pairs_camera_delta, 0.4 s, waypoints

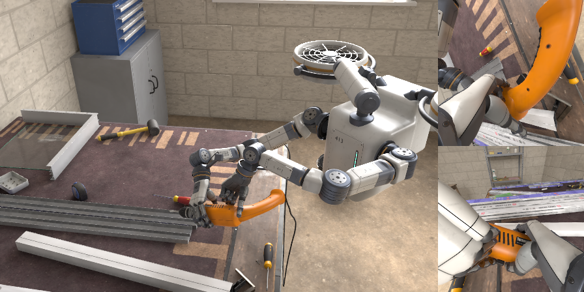R -12 246 1455, 53 84 8, -55 41 -73, 52, tips 4 15 123, 20 82 125, 3 81 125, -13 80 122, -29 88 108. L 46 219 1415, -25 96 -13, 30 -5 -95, 71, tips 15 12 123, 17 -103 125, 6 -44 74, -10 -40 66, -21 -39 59. Camera 1122, -2 -85 -52

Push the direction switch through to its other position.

R: position x=+7 y=-2 z=-6 rotation rx=+0.2 ry=+1.0 rz=-0.8 grip=-15 thumb thumb_x=+13 thumb_y=+39 thumb_z=-11 index index_x=+0 index_y=-17 index_z=-2 middle middle_x=+1 middle_y=-6 middle_z=-1 ring ring_x=+0 ring_y=-2 ring_z=+0 little little_x=+1 little_y=-7 little_z=+2 | L: position x=+17 y=-9 z=-1 rotation rx=+1.5 ry=-1.6 rz=+0.7 grip=-7 thumb thumb_x=+0 thumb_y=-5 thumb_z=+1 index index_x=-2 index_y=+4 index_z=+0 middle middle_x=+0 middle_y=+0 middle_z=+0 ring ring_x=+0 ring_y=+0 ring_z=+0 little little_x=+0 little_y=+0 little_z=+0
